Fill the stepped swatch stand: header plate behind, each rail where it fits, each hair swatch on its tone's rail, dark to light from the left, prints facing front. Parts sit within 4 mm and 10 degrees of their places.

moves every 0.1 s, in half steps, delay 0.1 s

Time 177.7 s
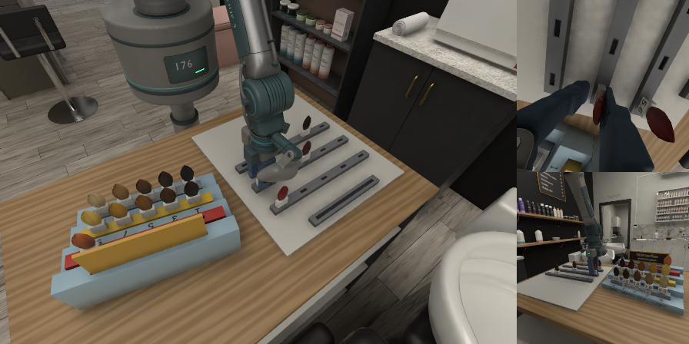C549 R507627353501600499558499418023e476487403

hold
R499496502500500500486
hold
hold
hold
R499498502500500500497
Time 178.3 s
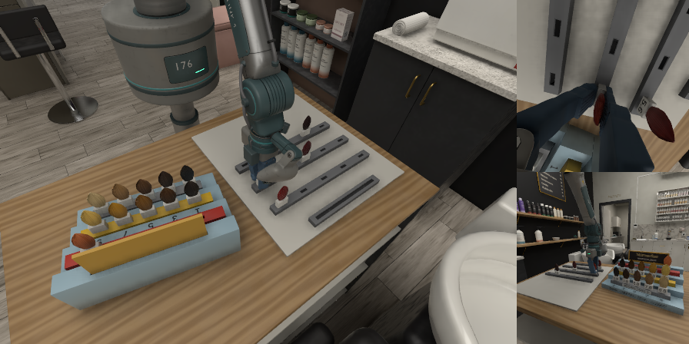C549 R507627353500600499558499418011e476487403

hold
hold
hold
R498480504
R497460501
R481444488500502500500
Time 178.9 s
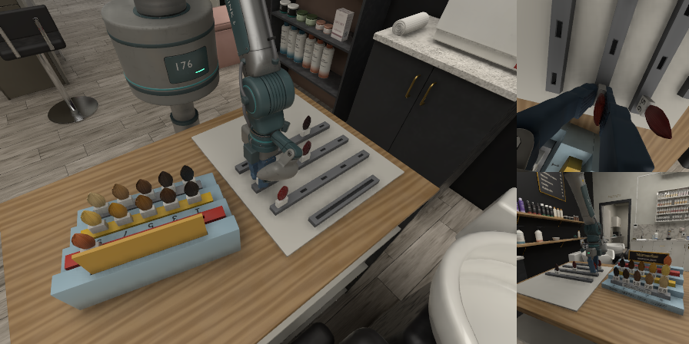C549 R507625353500600499558499418011e476486403

R461438473500504500500
R445430460500506500500
R438428455500506500500
R435428454500506500500
R435428454501508503500
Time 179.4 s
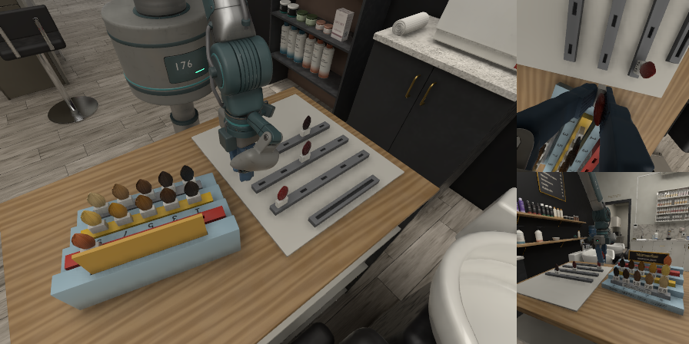C549 R495608344501600499554499416011e466476404

R435428452501508503500
R435430452500506500500
R428442449500506500500
R423454445499508502500
R420466441499508502500
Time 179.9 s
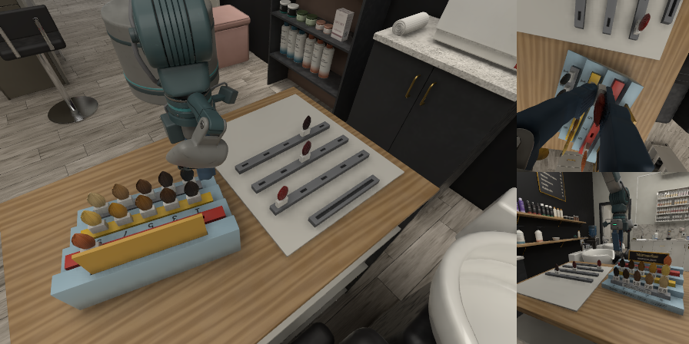C549 R476591330500600499548499413011e453469403

R418470441500508500500
R417470440500508500500
R417472440499510502500
R418484441497510501500
R421500444497508501500
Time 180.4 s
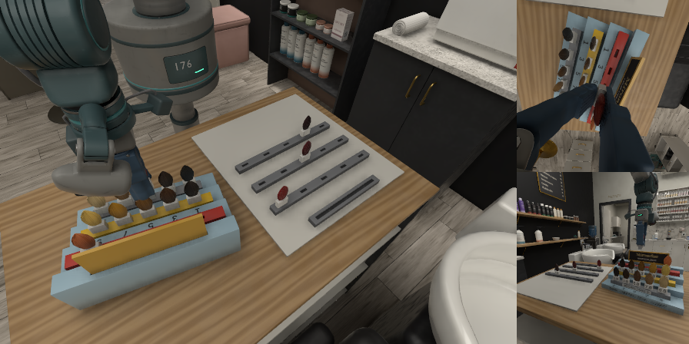C549 R454583312500600500541500409011e441474397

R435528454499506502500
R453554468499504502500
R477578486
R494584498
R502568505
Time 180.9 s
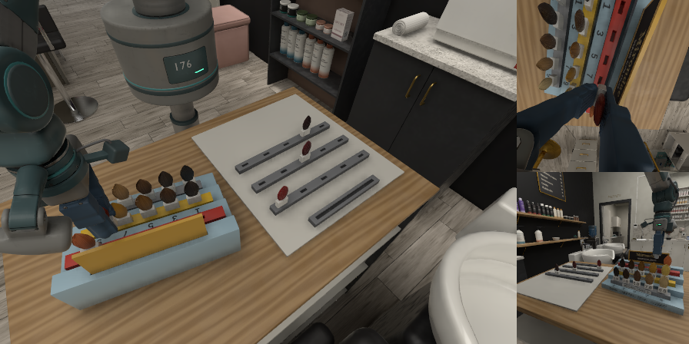C549 R441597303500600500537500407011e434488388

R502540505
R500514504498502499500
hold
hold
R501498503
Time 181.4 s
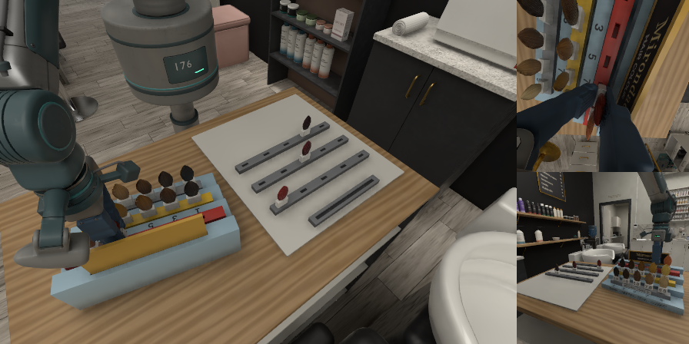C549 R441605303500600499537500407011e434494386

hold
R498502504
R498504506
R498506506
R500506504
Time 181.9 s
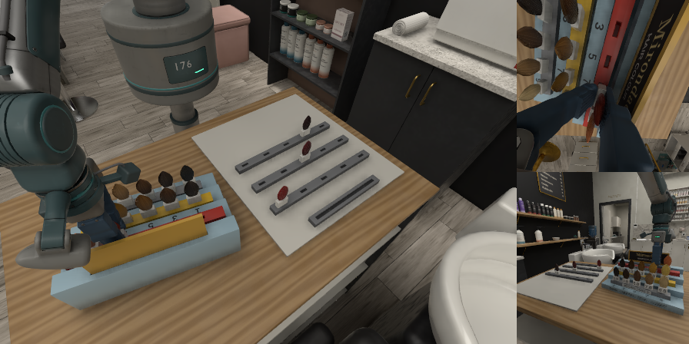C549 R441606303500600499537500407011e434495386

R500508504
R500508504
R498510504
R498514504
R499498502
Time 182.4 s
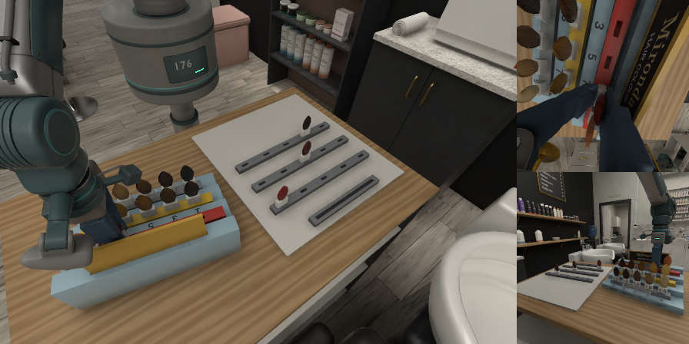C549 R441607303500600499537499407011e434496386

hold
hold
hold
hold
R500494504
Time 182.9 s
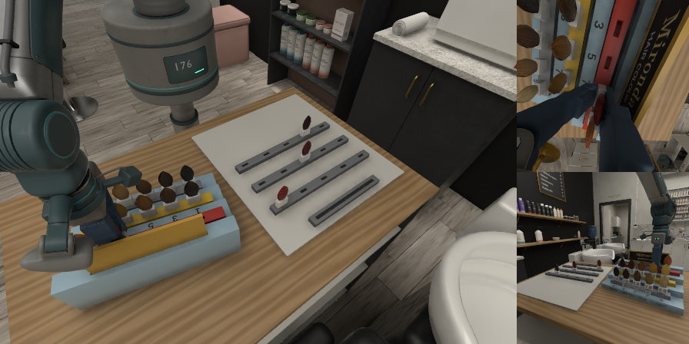C549 R441607303500600500537500407011e434496386

R500490504
R500482504
R500480504
hold
hold
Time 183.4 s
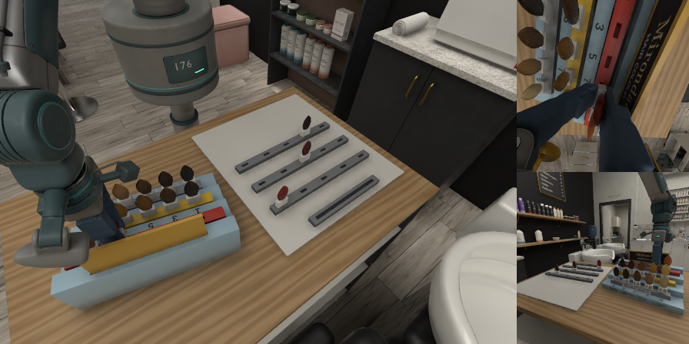C549 R441605303500600499537499407011e434494386

hold
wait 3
R500496504
R502496505
hold
hold
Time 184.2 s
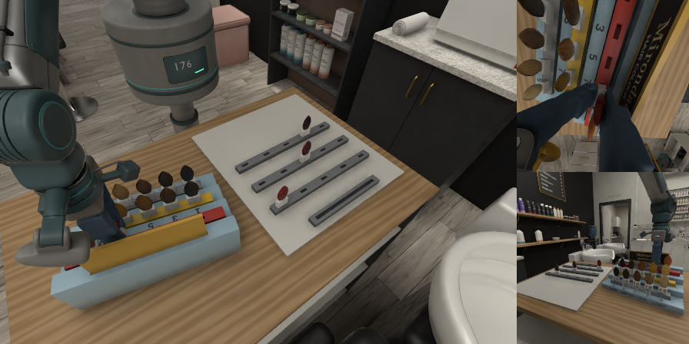C549 R441605303500600499537500407011e434494387

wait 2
R499502502
R499506502
R501508503
R501508503
R500508504
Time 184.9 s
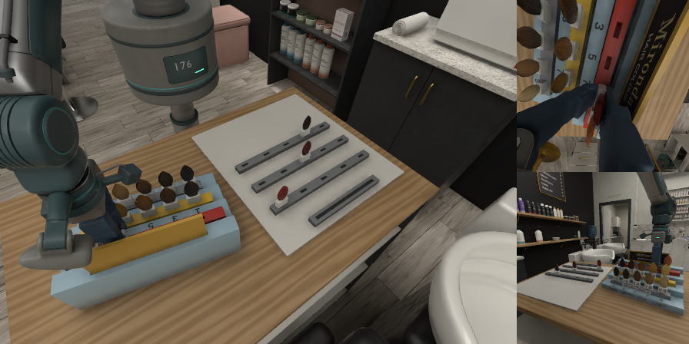C549 R441607303500600500537500407011e434495386

R500506504
R500504504
R501502503
R501500503
hold
